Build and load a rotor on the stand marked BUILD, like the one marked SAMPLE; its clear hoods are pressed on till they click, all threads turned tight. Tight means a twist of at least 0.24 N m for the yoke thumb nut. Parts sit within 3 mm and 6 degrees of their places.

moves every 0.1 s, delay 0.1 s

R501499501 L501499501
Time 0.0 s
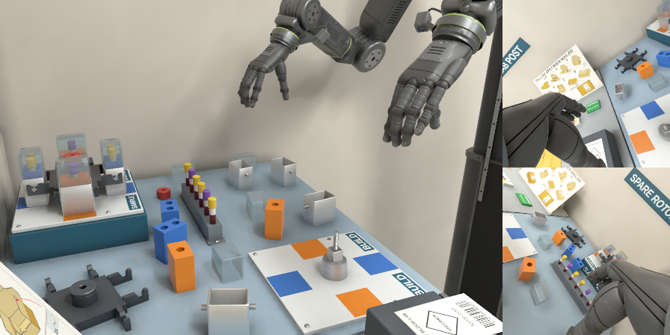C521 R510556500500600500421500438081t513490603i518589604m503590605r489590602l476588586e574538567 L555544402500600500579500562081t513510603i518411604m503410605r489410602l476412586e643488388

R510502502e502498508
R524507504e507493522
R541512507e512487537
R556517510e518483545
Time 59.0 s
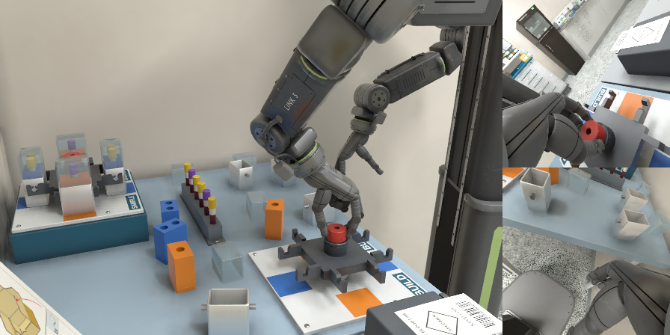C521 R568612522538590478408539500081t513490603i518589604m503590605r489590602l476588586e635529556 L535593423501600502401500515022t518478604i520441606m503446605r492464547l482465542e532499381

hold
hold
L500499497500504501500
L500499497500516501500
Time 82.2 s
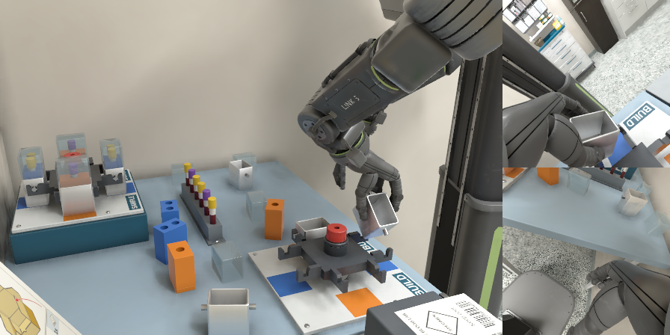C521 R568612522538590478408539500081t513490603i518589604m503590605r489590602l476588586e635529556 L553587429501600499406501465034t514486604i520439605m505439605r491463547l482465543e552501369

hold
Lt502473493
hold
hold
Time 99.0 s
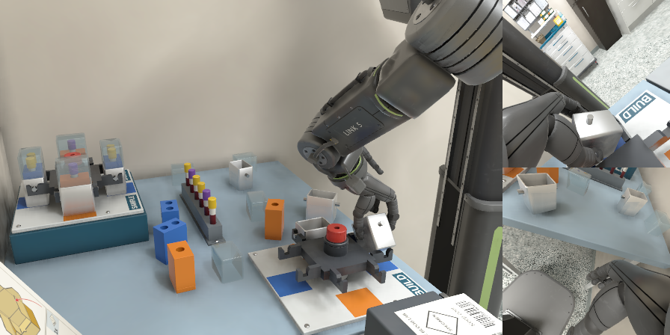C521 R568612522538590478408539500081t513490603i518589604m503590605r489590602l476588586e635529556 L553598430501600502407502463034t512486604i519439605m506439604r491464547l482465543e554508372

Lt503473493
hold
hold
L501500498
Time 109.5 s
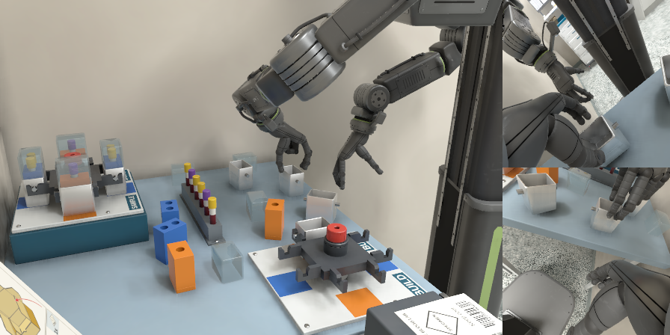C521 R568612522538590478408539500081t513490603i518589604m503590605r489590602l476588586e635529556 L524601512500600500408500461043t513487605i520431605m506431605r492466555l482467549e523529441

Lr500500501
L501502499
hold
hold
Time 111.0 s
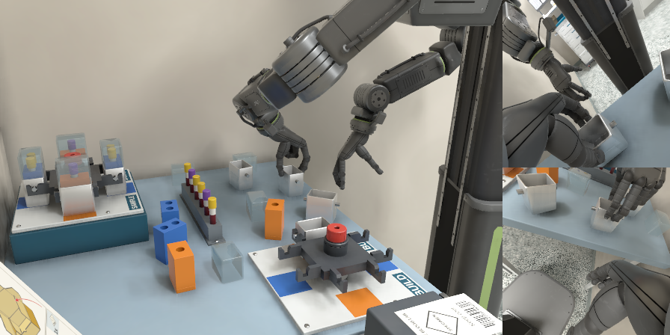C521 R568612522538590478408539500081t513490603i518589604m503590605r489590602l476588586e635529556 L524602512500600500408500461037t513488605i520438605m506438605r492466556l482467550e524529442

L501491498t502474493i499512497m499512496r500500497e494494496
L502477496t502474493i499515497m500514496l501500498
L505464486r500500498
L510457472r500500498l500500498e484479458
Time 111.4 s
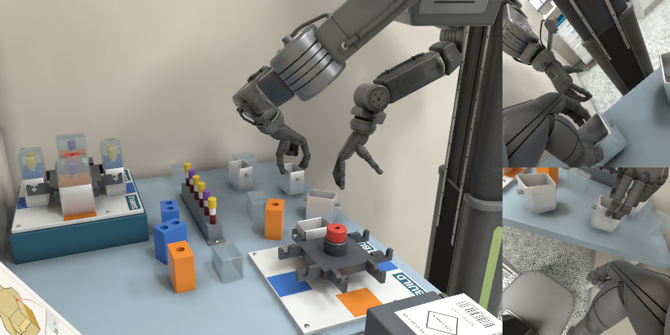C521 R568612522538590478408539500081t513490603i518589604m503590605r489590602l476588586e635529556 L525598511500600500408500461034t513485604i520439605m505438605r492466553l483467547e521527438

L515459456500501500500r500500498l500500498e485474446
L520467444e492475439
L523476437r500500498l500499498e502480435
L524485434e511484435
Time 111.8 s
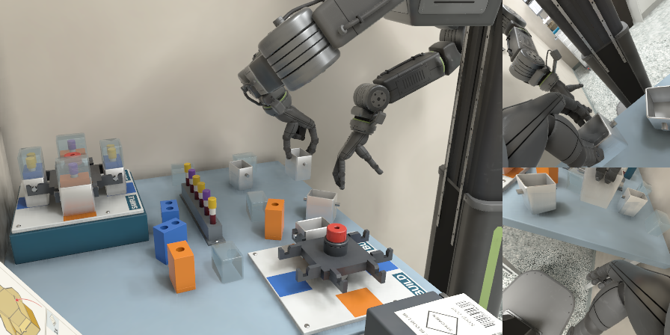C521 R568612522539590478408539500081t513490603i518589604m503590605r489590602l476588586e635529556 L529586497499600500408499462034t513486605i520439606m506439605r492466551l482467545e518519419

L525491432e519486436
L525495432500501499500r500499498l500499499e524484437
L525497431
L525498431
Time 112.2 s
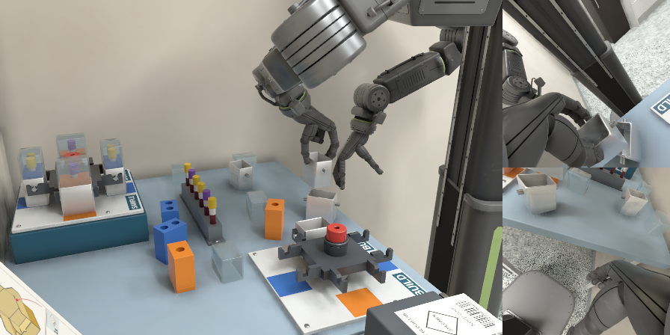C521 R568612522538590478408539500081t513490603i518589604m503590605r489590602l476588586e635529556 L537583475499600501407499462034t513486605i520439606m506439605r492466548l482466544e525514397

L525499431499501499500
L525499431
L525499432
L525500433499501500500
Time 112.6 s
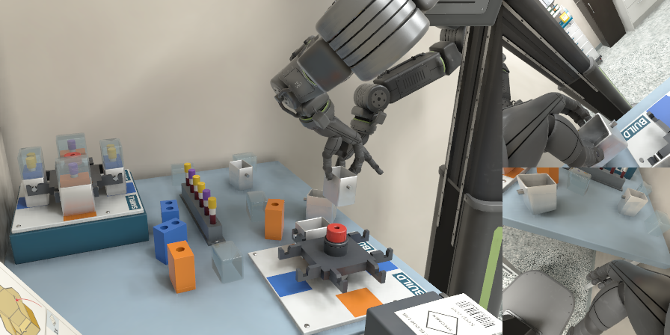C521 R568612522538590478408539500081t513490603i518589604m503590605r489590602l476588586e635529556 L545582452499600501407500463034t513486605i520439606m506439605r492466548l482466543e539506379

L523504439r500499499l500499499
L519508450
L513511464
L508512479
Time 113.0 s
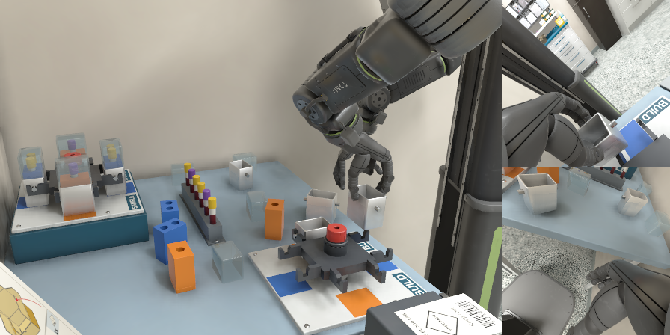C521 R568612522538590478408539500081t513490603i518589604m503590605r489590602l476588586e635529556 L552584433499600501407500463034t513486605i520439606m506439605r492465547l482465543e552500369

L503509490
hold
L500502500
hold
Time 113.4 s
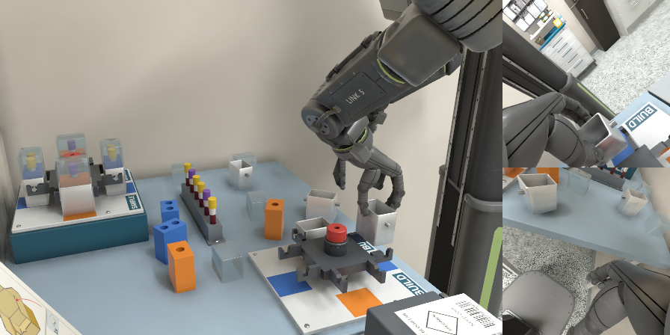C521 R568612522538590478408539500081t513490603i518589604m503590605r489590602l476588586e635529556 L553587429500600500407500464034t513486605i520439606m506439605r492465547l482465542e553500369

hold
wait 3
L500499502
hold
hold
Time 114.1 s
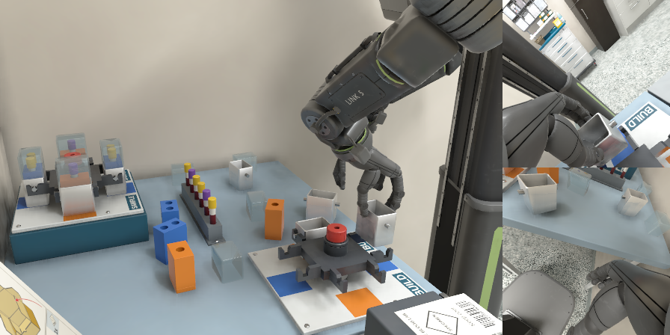C521 R568612522538590478408539500081t513490603i518589604m503590605r489590602l476588586e635529556 L553587429499600500407500464034t513486605i520439606m506439605r492465547l482465542e553500369

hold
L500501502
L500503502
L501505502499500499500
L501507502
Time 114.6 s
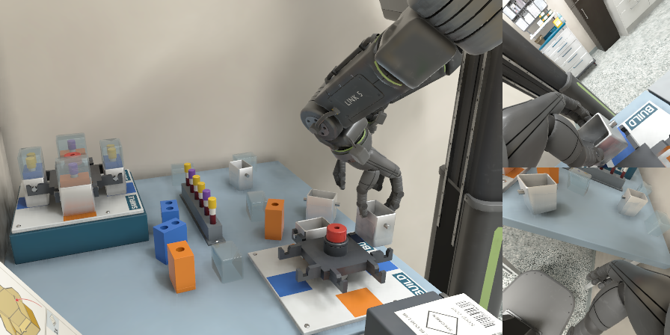C521 R568612522538590478408539500081t513490603i518589604m503590605r489590602l476588586e635529556 L553588429500600500407500464034t513486605i520439606m506439605r492465547l482465542e552500369

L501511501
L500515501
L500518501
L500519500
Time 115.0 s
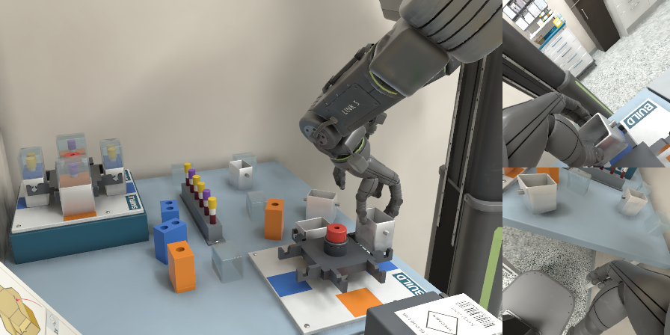C521 R568612522538590478408539500081t513490603i518589604m503590605r489590602l476588586e635529556 L553592430500600499407500464034t513486605i520439606m506439605r492465547l482465542e551503371

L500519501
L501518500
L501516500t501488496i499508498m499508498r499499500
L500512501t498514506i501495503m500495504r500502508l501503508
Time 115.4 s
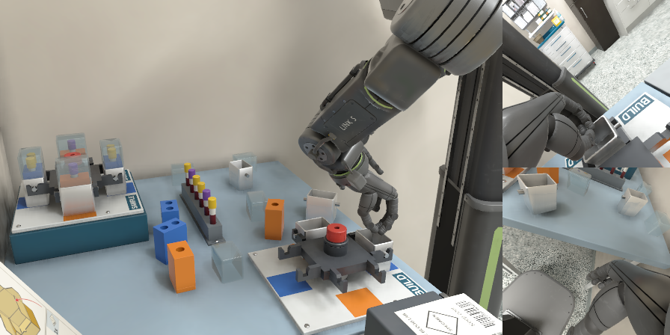C521 R568612522538590478408539500081t513490603i518589604m503590605r489590602l476588586e635529556 L553599429501600499407500464000t515461598i519453603m505453601r492464547l482465542e550507373

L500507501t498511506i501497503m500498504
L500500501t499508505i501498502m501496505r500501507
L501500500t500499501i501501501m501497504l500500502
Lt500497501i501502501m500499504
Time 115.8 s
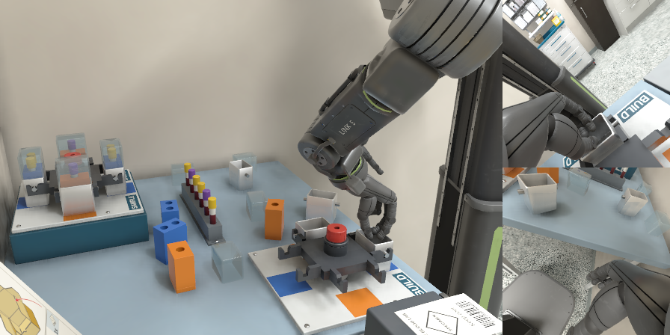C521 R568612522538590478408539500081t513490603i518589604m503590605r489590602l476588586e635529556 L553599430501600500407501464004t513470604i520453605m505455603r492466555l482468550e550507373

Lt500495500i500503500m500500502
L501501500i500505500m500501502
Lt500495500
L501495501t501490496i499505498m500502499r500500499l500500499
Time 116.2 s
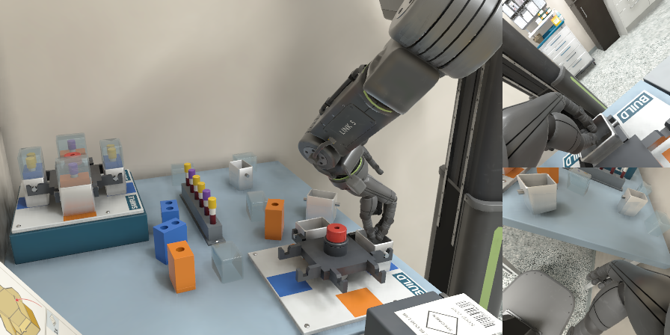C521 R568612522538590478408539500081t513490603i518589604m503590605r489590602l476588586e635529556 L553599430501600499407500464000t513466605i520457605m505458604r492466556l482467550e550507373

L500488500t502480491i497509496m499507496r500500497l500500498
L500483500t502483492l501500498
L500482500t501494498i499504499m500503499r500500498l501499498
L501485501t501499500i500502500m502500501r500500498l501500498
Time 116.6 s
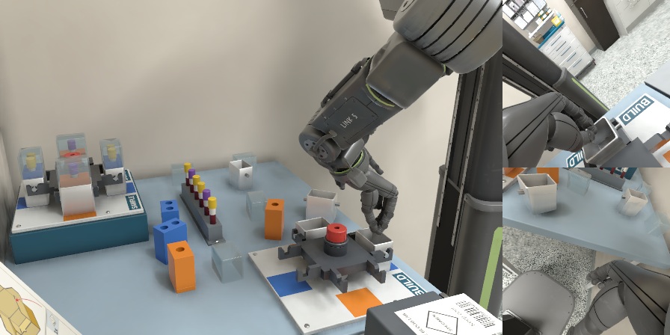C521 R568612522538590478408539500081t513490603i518589604m503590605r489590602l476588586e635529556 L553595429500600499407500464000t512461603i519457605m504459604r492466553l483467548e551504371

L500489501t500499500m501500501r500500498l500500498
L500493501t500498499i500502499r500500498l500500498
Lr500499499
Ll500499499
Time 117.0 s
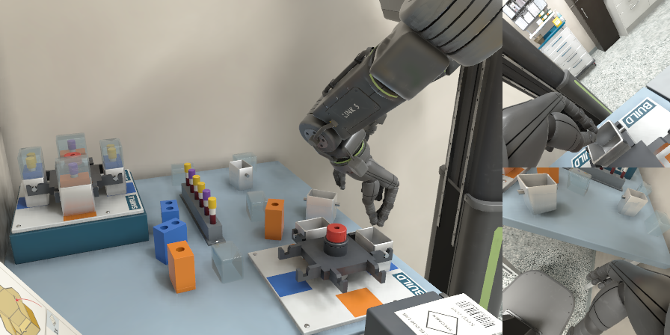C521 R568612522538590478408539500081t513490603i518589604m503590605r489590602l476588586e635529556 L553592430500600499407500464000t513464604i520457605m505458605r492466551l482467546e552503371

Lt500496499i499502499l500499500
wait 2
L499496500500495500500t500498500i500501500m500500499
L498493500500489500500t500507501i501493501m501492501r500500502l500500501
L495490498500483500500t500520501i502482501m501479501r500501503l500500502
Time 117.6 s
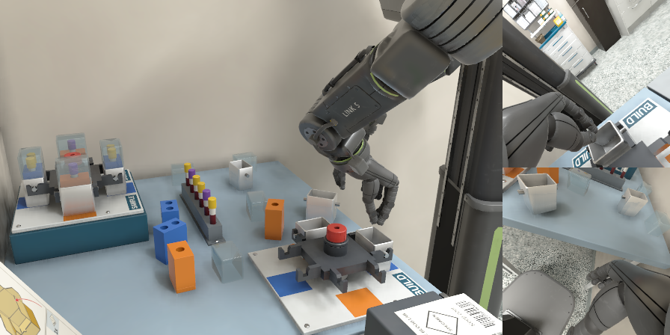C521 R568612522538590478408539500081t513490603i518589604m503590605r489590602l476588586e635529556 L553591429500600499409500459000t513464604i520456606m505456605r492465551l482466546e553502370

L493490497500479500500t500526500i500479500m501476501r500502503l500500502
L491489496500477500500t500521499i500480499m500481499r500501503
L490490496500476500500i498488499m500490499l500500501
L489490496500475500500l500501502
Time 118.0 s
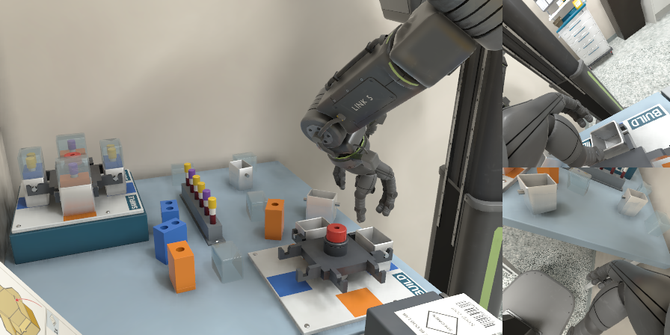C521 R568612522538590478408539500081t513490603i518589604m503590605r489590602l476588586e635529556 L550587428501600499422500438045t513489604i521432605m505432605r492467555l482466548e558498367

L488490496500475500500
L488490496500475501500
L488490496500475501500
L488491496500475501500
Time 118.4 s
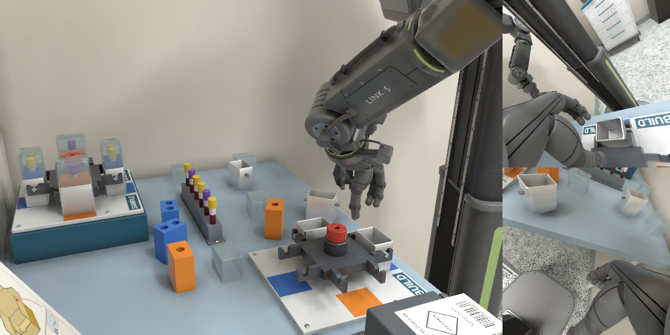C521 R568612522538590478408539500081t513490603i518589604m503590605r489590602l476588586e635529556 L546584426500600499446500416048t513491604i519430605m506430605r492467555l482467550e563493364

L488491496501476500500
L487491496501476500500
L487492495500475500500
L487493495500475500500
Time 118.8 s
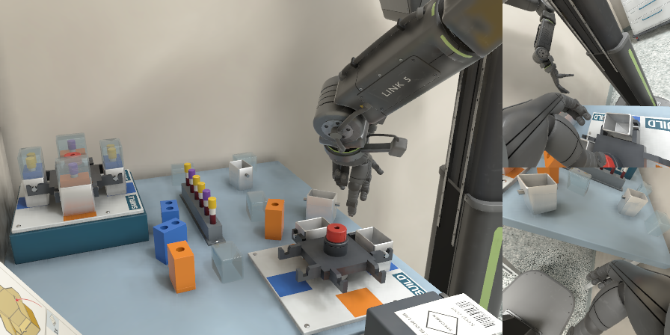C521 R568612522538590478408539500081t513490603i518589604m503590605r489590602l476588586e635529556 L542581425501600500468500405048t513491604i519430605m506430605r492467555l482467550e567489362

L487493495500475501500
L487495495500476501500
L487497496500476501500
L490501497500479500500
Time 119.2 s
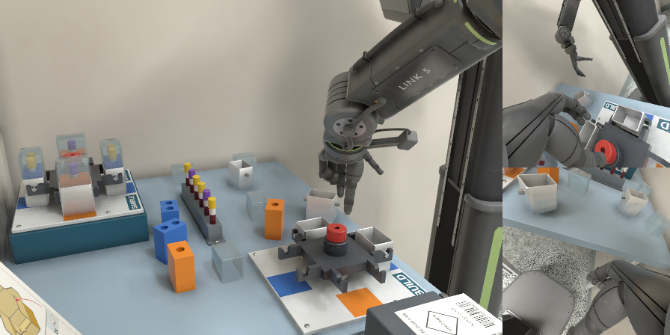C521 R568612522538590478408539500081t513490603i518589604m503590605r489590602l476588586e635529556 L537580423500600500496500400048t513491604i519430605m506430605r492467555l482467550e571486361

L493504498500483500500
L497505499500488500500
L498504500
L499502501500496501500
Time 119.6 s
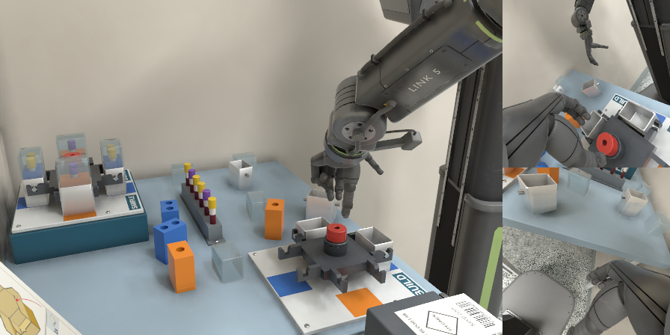C521 R568612522538590478408539500081t513490603i518589604m503590605r489590602l476588586e635529556 L536581422500600500512500401048t513491604i519430605m506430605r492467555l482467550e572485361

hold
hold
L501499501500500500500
hold
hold
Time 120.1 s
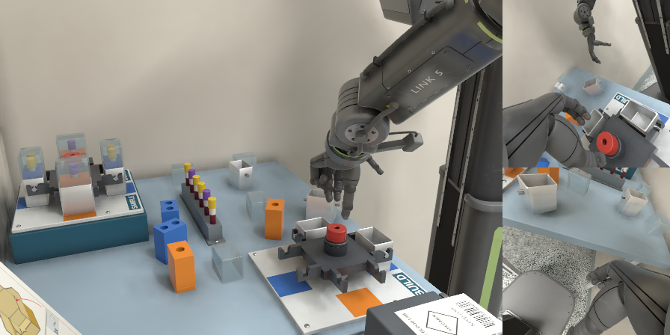C521 R568612522538590478408539500081t513490603i518589604m503590605r489590602l476588586e635529556 L536581422500600500514500401048t513491604i519430605m506430605r492467555l482467550e572485361

L500507501t500496500i500501500m500501500
L499515502t500488500i500505500m500505500r500499499l501500499
L499520502t500495500i500502500m500502500r500499500l501500500
L500521501t500502500
L500521501r500500501l500500501
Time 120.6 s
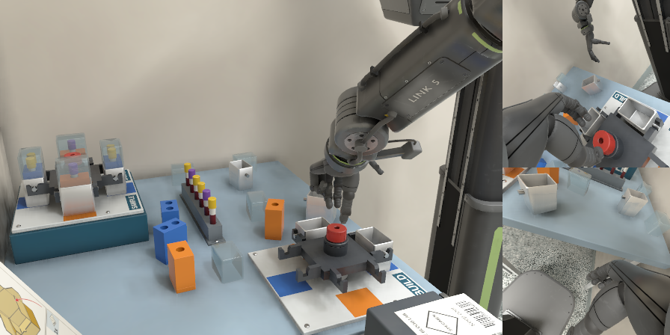C521 R568612522538590478408539500081t513490603i518589604m503590605r489590602l476588586e635529556 L535586422500600501514501401038t513484604i519433605m505433605r492466555l482467549e570489362

L501520501
L500517501
L500512500499500500500
L500507501
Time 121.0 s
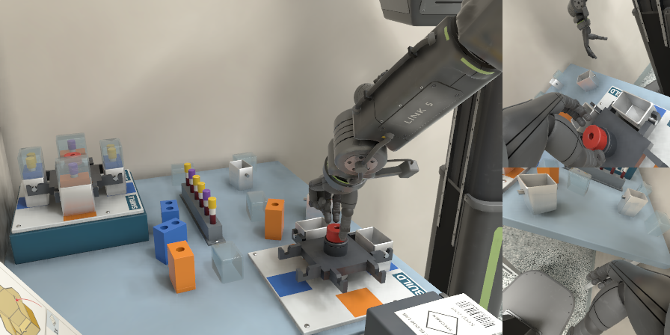C521 R568612522538590478408539500081t513490603i518589604m503590605r489590602l476588586e635529556 L535592423500600501514501401044t513489604i519432605m506433605r492466556l482467550e567493363

hold
hold
hold
Lt500497500i500503500m500502500
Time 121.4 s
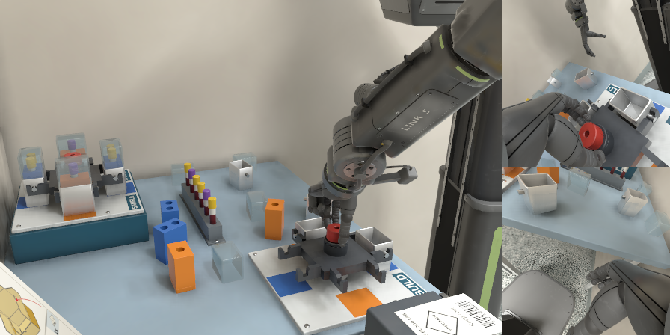C521 R568612522538590478408539500081t513490603i518589604m503590605r489590602l476588586e635529556 L535594422500600500514500401044t513489604i519432605m506433605r492466556l482467550e567493363

Lt500495500i500505500m500505500
Lt500495500
Lt500495500i500505500m500505500
Li500505500m500505500
Lt500497500i500505500m500505500
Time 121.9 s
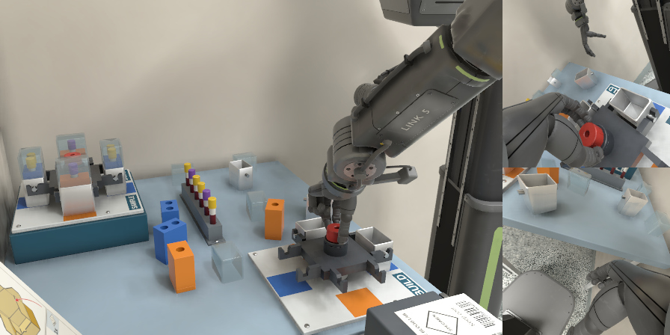C521 R568612522538590478408539500081t513490603i518589604m503590605r489590602l476588586e635529556 L535594422500600500514500401032t513483604i519439605m505439605r492466556l482467550e567493363

Lt500497500i500505500m500505500
Lt500501500i500505500m500505500
Lt500495499i500503499m500502499
Lt501482496i499507498m499507497r500500498l500500498
Lt503471491i499512496m499512495
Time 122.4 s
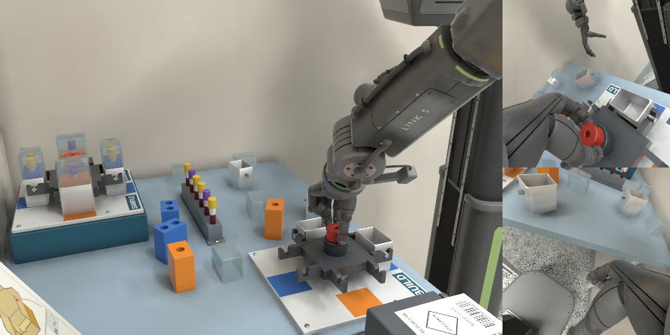C521 R568612522538590478408539500081t513490603i518589604m503590605r489590602l476588586e635529556 L535594423500600500514500401027t513482604i520443605m505443605r492466556l482467550e567493363

Lt503470489i498514495m499513494r500500497
L500499501500502500500t504470489i498516495m500515494l501500498
L500499501500513500500r500500498e492501502
L500499501500525500500r500500498l501500498
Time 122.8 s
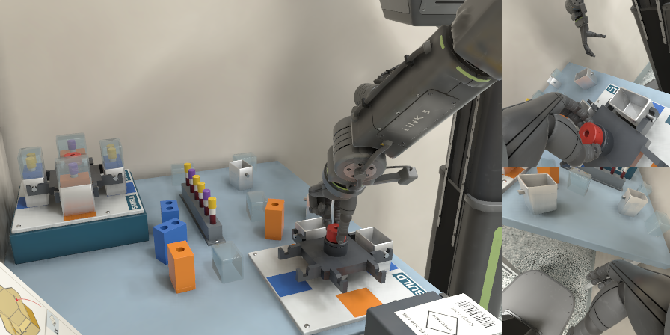C521 R568612522538590478408539500081t513490603i518589604m503590605r489590602l476588586e635529556 L535594422500600500512500401024t512480604i520443605m505443605r492466553l483467548e566494363

L501499501500534500500r500500498l500500498
L501498501500536500500
L502498501500527500500t498470488r500500498l500500498
hold
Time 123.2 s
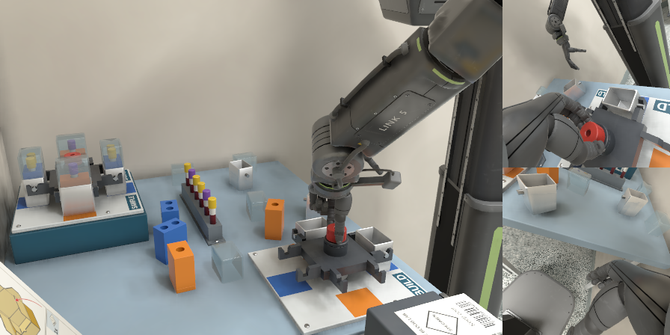C521 R568612522539590478408540500081t513490603i518589604m503590605r489590602l476588586e635529556 L535593423500600500477500403023t520479604i520443605m505445605r492466550l482467545e561496365

Lt492471488i498517494r500500498l500499498
hold
Lt490471489m500512495r499499499
Lt489471488l500499499
